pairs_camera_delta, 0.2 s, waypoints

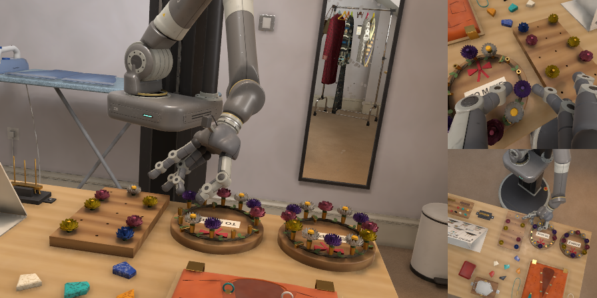R -73 95 1037, -46 83 -32, -81 -24 53, 37, tips 0 -31 176, 30 101 174, 0 29 178, -30 94 176. Camera 453, 8 -96 -28

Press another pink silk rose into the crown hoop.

position x=-4 y=-15 z=-4 rotation rx=+0.2 ry=-0.6 rz=-0.2 grip=+2 thumb thumb_x=+0 thumb_y=-1 thumb_z=+0 index index_x=+0 index_y=+18 index_z=-12 middle middle_x=+0 middle_y=+0 middle_z=+0 ring ring_x=+0 ring_y=+18 ring_z=-10
